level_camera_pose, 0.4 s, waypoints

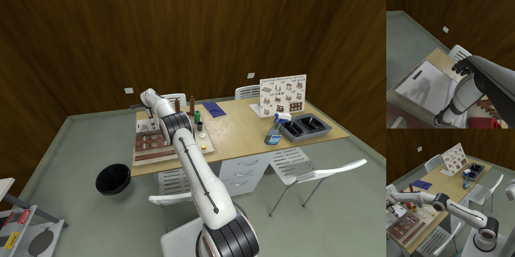R -297 723 861, 1 100 -1, -27 2 96, 136, tips 21 -22 172, 30 155 173, 5 156 174, -18 157 169, -39 151 143. Base. Head -24 43. Camera 794, 0 69 72, 100 0 0
R426681465501600499473502596136t500500500i500500500m500500500r500500500l500500500 B500500500 E500500

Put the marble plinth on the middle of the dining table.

R424681464502600498473502596136r500500499l499502498
